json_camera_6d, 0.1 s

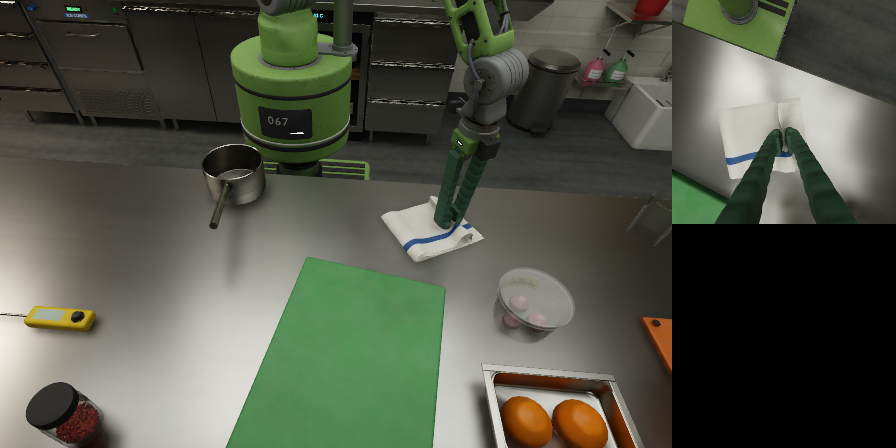R 252 -17 846, -3 70 71, 92 -27 30, 6. Camera 611, 2 -70 -71
{"arm": {"position": [0.252, -0.017, 0.846], "rotation": [-0.396, -0.663, 0.635, 0.918, -0.266, 0.295], "gripper": 0.006}}

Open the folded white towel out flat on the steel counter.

{"arm": {"position": [0.283, -0.003, 0.835], "rotation": [-0.273, -0.689, 0.672, 0.962, -0.185, 0.201], "gripper": 0.046}}
